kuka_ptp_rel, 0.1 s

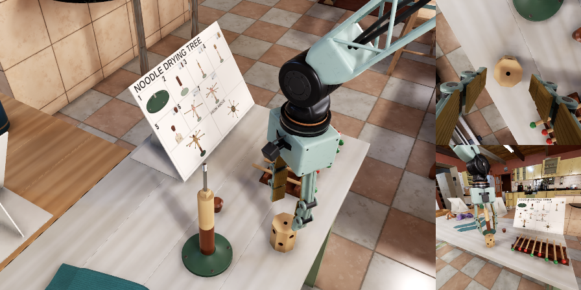R joints 13 45 97 0 38 111, 823 -188 135, 0 0 -100, 83 -56 0, 78. Torso joints 143. Camera 653 400 856, 38 -63 -67, -86 -51 0

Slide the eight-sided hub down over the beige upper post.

PTP_REL {A1 -0.02, A2 0.19, A3 0.08, A4 0.00, A5 -0.26, A6 0.02}
